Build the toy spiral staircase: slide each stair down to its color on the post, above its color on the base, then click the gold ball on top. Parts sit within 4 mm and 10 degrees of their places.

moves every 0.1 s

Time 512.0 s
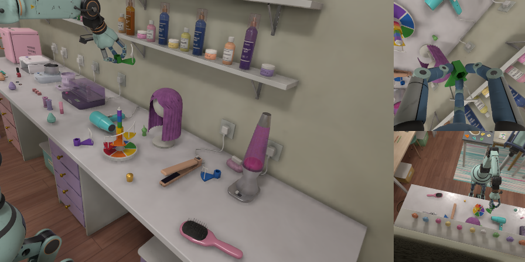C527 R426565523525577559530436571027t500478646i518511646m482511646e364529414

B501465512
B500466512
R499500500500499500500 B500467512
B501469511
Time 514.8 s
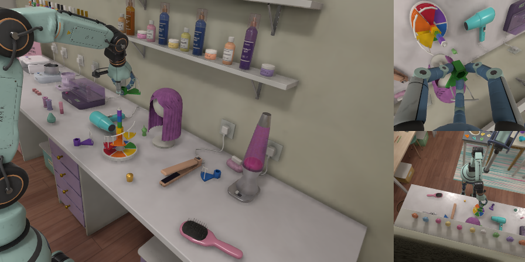C527 R435595504498587549496451587027t500478646i519510646m482511646e396529396

R490531496491491500500i490496496m509496496
R492524497492494500500
R495516498494497500500
R497508499497499500500
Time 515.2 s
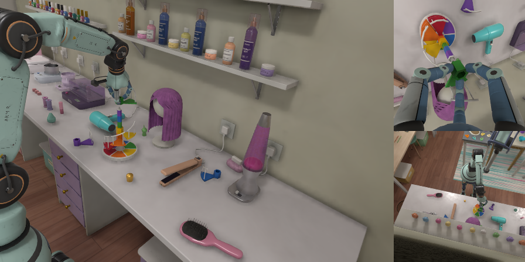C527 R432605502495592540489460591027t500479646i519511646m482511646e398531401

hold
hold
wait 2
R501502499
R501504499501500500500
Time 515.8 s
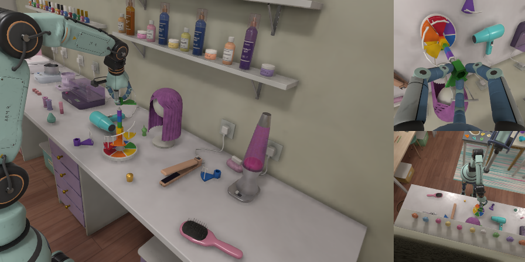C527 R432605502495592540489460591027t500479646i519511646m482511646e398531401

R501505499502500500500
R501505498502501500500
R500505498502501500500
R500505499
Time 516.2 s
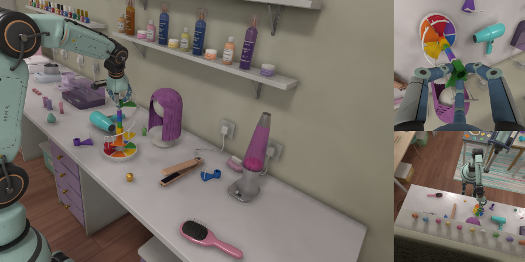C527 R432608501495591542490458590027t500479646i519511646m482511646e397530400

R500505500
R500505500i490497496m509495496
R500505500
R500505500
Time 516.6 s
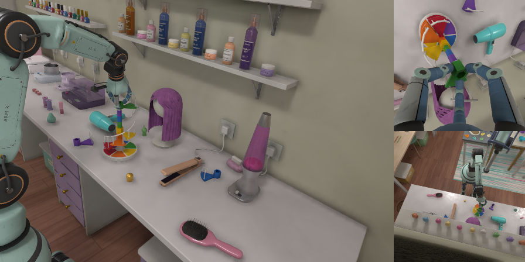C527 R432610501495590542490457590027t500479646i518511646m482511646e398531400

R500505500
R500505500
R500506500
R500505500
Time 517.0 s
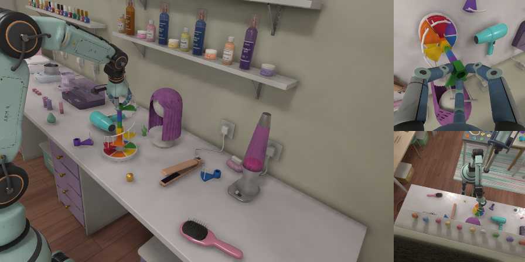C527 R432612501495590542490457590027t500479646i518511646m482511646e398531400

R500503500
hold
hold
hold
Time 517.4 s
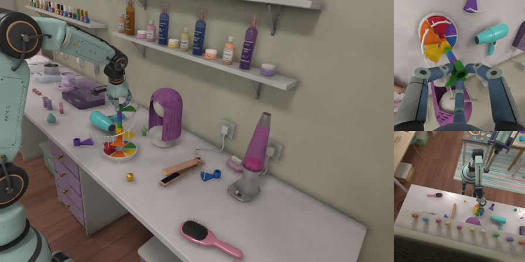C527 R432613501495590542490457590027t500479646i518511646m482511646e398531401

R500506500i492496497m508496497
R500513500500499499500t500505498
R500519500500499498500i493497497m508497497
R500522499500499498500m507497497
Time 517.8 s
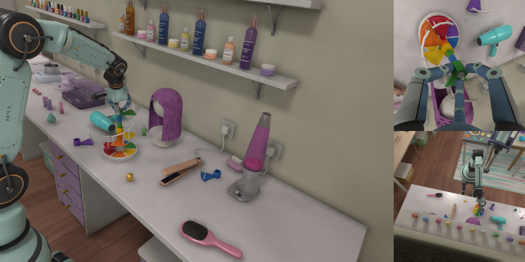C527 R432619501496590542488457590027t500478646i518511646m482511646e398531402

R501525500t500504498
R501526500
R500523500
R500520500
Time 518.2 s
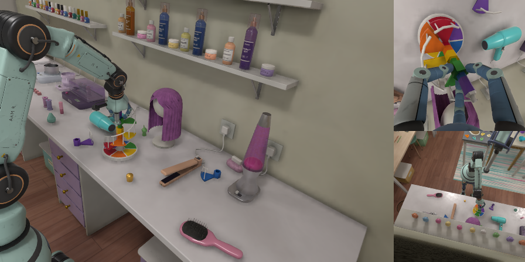C527 R432629501496591542488458590027t500478646i518511646m482511646e400533405

R500515499
R501509500
hold
R500501500
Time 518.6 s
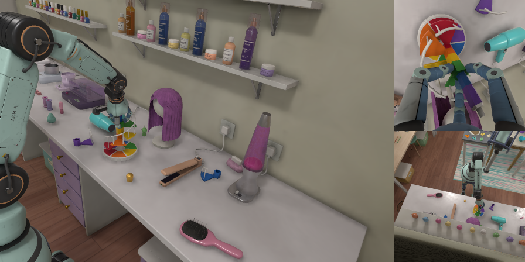C527 R432633501496591542488458590027t500478646i518511646m482511646e401533407

hold
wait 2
Rt500503499i495498498m505498498
Rt500501500i498499500m502499500
Rt500499500i501501500m499501500
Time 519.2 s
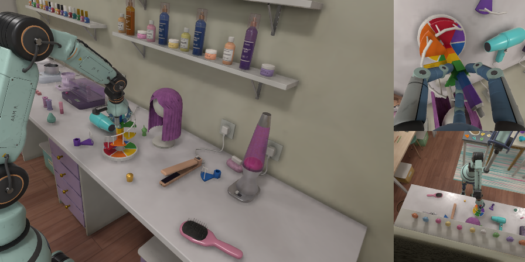C527 R432633501496591542488458590028t500478646i519511646m481511646e401533407

Rt500497500i503502500m497502500
Rt500495500i504503500m496503500
Rt500493500i506504500m494504500
Ri505502500m495503500
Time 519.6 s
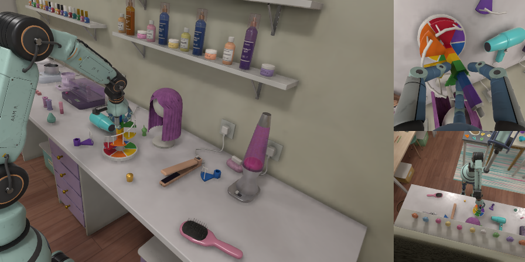C527 R432633501496591542488458590040t500472646i524514646m476514646e401533407

hold
hold
hold
R500498499
R500490495501500500500
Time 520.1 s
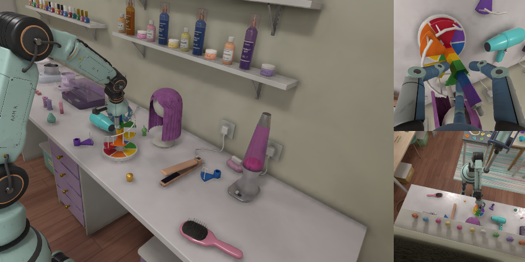C527 R432632501496590542488457590044t500470646i526515646m474516646e401533407

R502483490502500500500
R507480481506501501500
R515483475510502501500
R530493476510504501500
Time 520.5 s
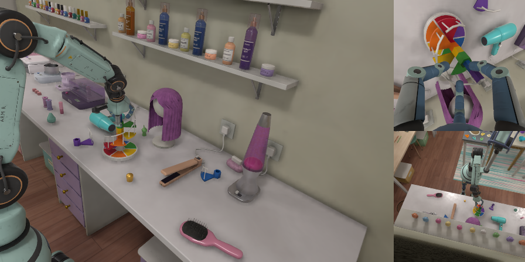C527 R437624493496585552490448585044t500470646i526515646m474516646e397530398

R543504481507505501500
R550510486505506500500
R551509489504507500500
R551508489504507500500
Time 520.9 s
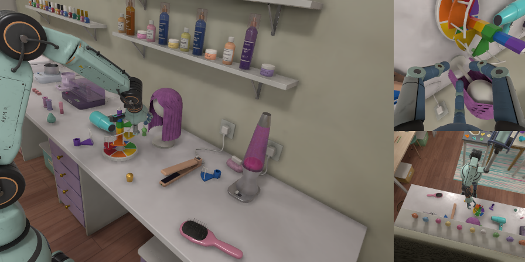C527 R459628487500581559499441581044t500470646i526515646m474516646e402531400

R551508490504507499500
R551508491504507499500
R551508491503507499500
R551508490503507500500
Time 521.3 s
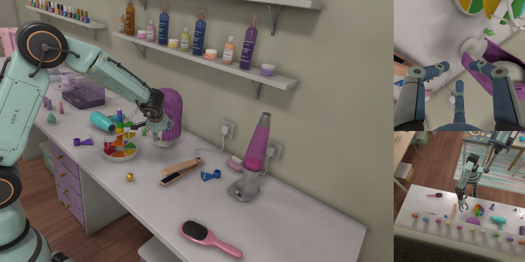C527 R481631483506578562506437578044t500470646i526515646m474516646e413536405

R550508490503507500500
R551508490502507499500
R551509491501507499500
R550509491500506500500
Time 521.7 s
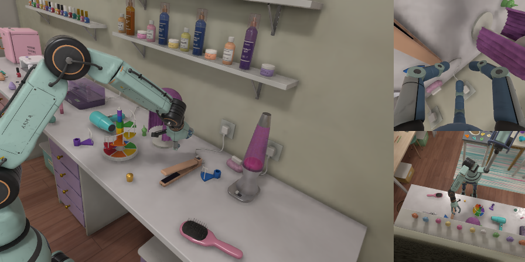C527 R504635480512576563514435575044t500470646i526515646m474516646e426543408

R550509490499506500500
R550509490498506500500
R550510490496506501500
R549512489494505502500
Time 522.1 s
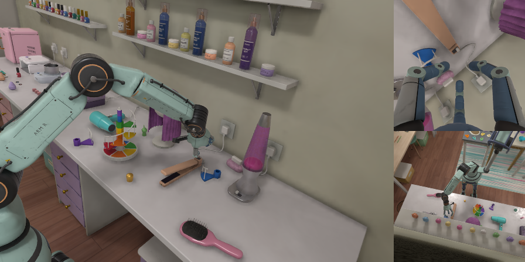C527 R526639475515580558521440577044t500470646i526515646m474516646e440553410

R549514489493505502500
R544517490493504502500
R538519490493503502500
R527518492494502501500
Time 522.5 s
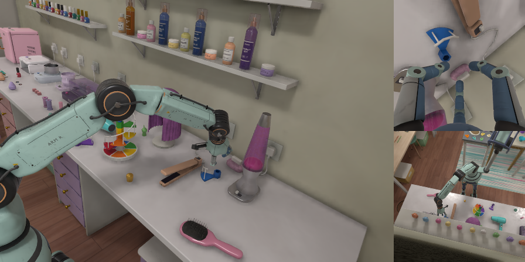C527 R544647470515586549527449582044t500470646i526515646m474516646e454569411

R516515496496502501500
R507509498498501500500
hold
hold
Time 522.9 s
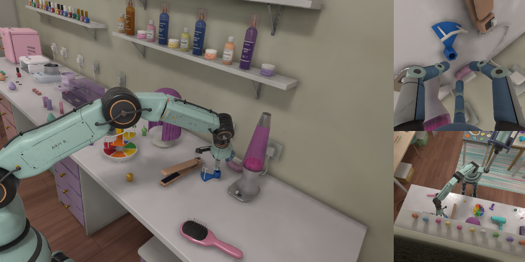C527 R547650470515587546528451583044t500470646i526515646m474516646e458575412

hold
hold
hold
R500509502t500501500i498499500m502498500
R500520503t500504499i494497498m506496498
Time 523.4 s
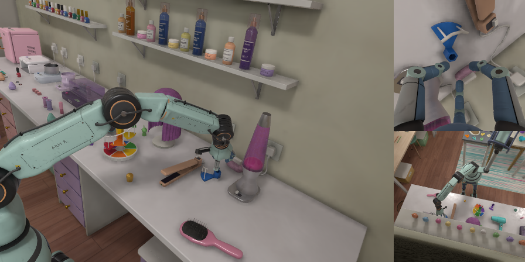C527 R547652470516587546528451583043t500470646i525514646m475515646e458575412

R500528503t500501500i499499500m501499500
R499531502t500504499i495497498m505497498
R499527501t500500501i500500501m500500501
R500520500t500503500i496498499m505497499
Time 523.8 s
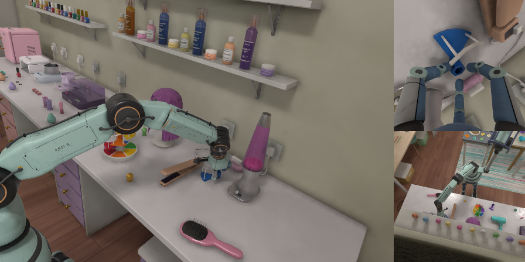C527 R546664471515587546528451583035t500473646i522512645m478513645e460580414

R500511500t500507501i494497501m506496501
R500506500t500511501i492495501m508495501
Rt500511500i500500501m497501501
R500503499t500500499i498499499m502499499
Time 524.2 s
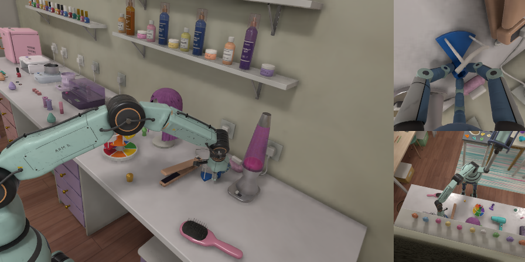C527 R546666471516587546528451583029t500481648i520513647m480513648e460581414

Rt500501497i493495495m508495495
Rt500502497i489492494m513492494
R500501500i490493495m511494495
Ri491495496
Ri490496496m510496496
